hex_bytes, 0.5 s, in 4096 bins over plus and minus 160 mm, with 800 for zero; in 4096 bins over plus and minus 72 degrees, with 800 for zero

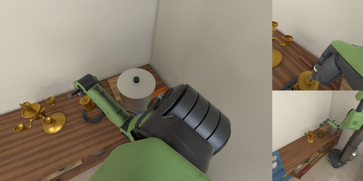R -337 576 364, -21 97 -8, -63 -8 77, 5, tips 15 33 123, 16 61 125, 7 45 63, -10 43 56. Base. Camera 848, 0 83 56, 100 0 0

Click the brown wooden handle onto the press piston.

7D77E08EB7F97FA7EEFFF81E7FD807800800800800800800800800800800800800
